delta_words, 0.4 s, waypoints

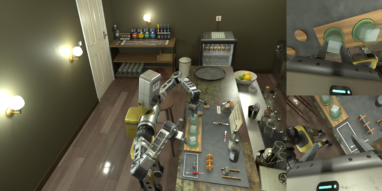R 136 1027 1063, 27 87 41, 84 0 -55, 110. L 322 1144 1456, 0 100 0, -64 1 -77, 39. Base. Camera 1249, -4 54 84, 100 8 0

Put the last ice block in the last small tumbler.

R right 0 L down 6 tipaway 0 close 4 B500500500
